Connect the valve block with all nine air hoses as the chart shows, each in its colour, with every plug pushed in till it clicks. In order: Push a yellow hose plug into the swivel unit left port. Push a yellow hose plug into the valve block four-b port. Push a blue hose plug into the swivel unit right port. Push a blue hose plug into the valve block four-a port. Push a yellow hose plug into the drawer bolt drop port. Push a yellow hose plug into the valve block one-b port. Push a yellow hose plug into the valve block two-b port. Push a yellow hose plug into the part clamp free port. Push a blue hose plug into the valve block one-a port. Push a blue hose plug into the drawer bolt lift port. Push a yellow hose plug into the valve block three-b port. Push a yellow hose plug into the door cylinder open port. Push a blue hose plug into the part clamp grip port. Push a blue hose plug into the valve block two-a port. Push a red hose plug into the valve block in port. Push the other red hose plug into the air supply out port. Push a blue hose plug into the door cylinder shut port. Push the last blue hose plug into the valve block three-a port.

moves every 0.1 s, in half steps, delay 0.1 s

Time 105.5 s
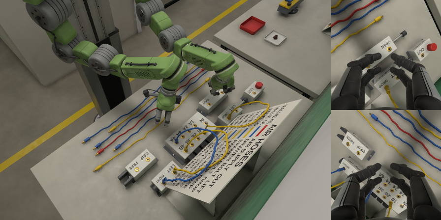C556 R491695372480596482504519598020t519482647i518518646m482518646r482482646e436653417 L561700418518592536597478508019t518518647i518482647m482482647r482518646e504659456

R396506449498478534500 L487496565530524499500
R400508447496480532500 L487500567530524497500
R400510445496480532500 L489502570532522498500
R400510445496480534500e472516497 L489504568532522498500
R401514443496480534500e474528497 L491506566530524499500
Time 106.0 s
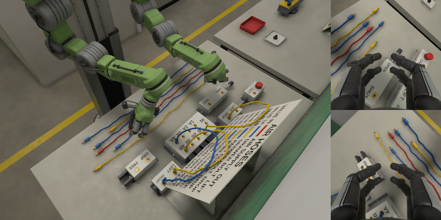C556 R465697359459588475480518596020t519482647i518518646m482518646r482482646e426651417 L558699435528580553596478482019t518518647i518482647m482482647r482518646e496660464

R403516441494480534500e474536499 L491510562530524497500
R405520441494480536500 L491512560530522497500
R411520444492480536500 L491514554530522497500
R416522448490480536500 L492516550530524497500
R426524454490480536500 L494520544530524495500
